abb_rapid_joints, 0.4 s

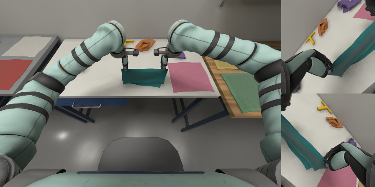R joints 83 53 -61 107 101 -107 103, 519 -121 938, -27 0 -96, 96 0 -27, 0, tips 14 36 102, 18 48 104, 3 48 104. L joints 71 36 -42 103 101 -133 112, 519 80 937, -27 0 -96, -96 0 27, 0, tips 14 -35 102, 18 -48 104, 4 -49 104. Torso joints 202. Base. Head 0 50. Camera 160 0 1305, 50 0 -87, 0 -100 0
T_ROB_R: MoveAbsJ [83.0,53.5,-61.3,106.9,101.4,-106.6,103.4], vmax, fine, tool0;
T_ROB_R: g_MoveTo 0.0;
T_ROB_R: Set_thumb [13.7,36.3,101.9];
T_ROB_R: Set_index [17.7,48.1,104.2];
T_ROB_R: Set_middle [3.1,48.3,104.1];
T_ROB_L: MoveAbsJ [71.4,36.2,-42.4,103.0,100.8,-132.5,112.0], vmax, fine, tool0;
T_ROB_L: g_MoveTo 0.2;
T_ROB_L: Set_thumb [13.9,-35.4,102.3];
T_ROB_L: Set_index [17.7,-47.5,104.3];
T_ROB_L: Set_middle [3.6,-49.0,104.1];
Set_torso [202.2];
Set_base [0.0,0.0,0.0];
Set_head [0.0,50.0];

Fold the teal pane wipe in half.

T_ROB_R: MoveAbsJ [81.6,47.9,-61.0,93.5,101.0,-104.5,93.8], vmax, fine, tool0;
T_ROB_R: Set_thumb [14.5,44.6,98.7];
T_ROB_R: Set_index [17.1,41.0,101.5];
T_ROB_R: Set_middle [3.4,46.3,102.9];
T_ROB_L: MoveAbsJ [70.6,30.7,-39.7,89.5,95.4,-129.0,100.3], vmax, fine, tool0;
T_ROB_L: g_MoveTo 0.0;
T_ROB_L: Set_thumb [14.3,-44.4,98.7];
T_ROB_L: Set_index [17.2,-39.5,101.2];
T_ROB_L: Set_middle [3.8,-46.8,102.8];
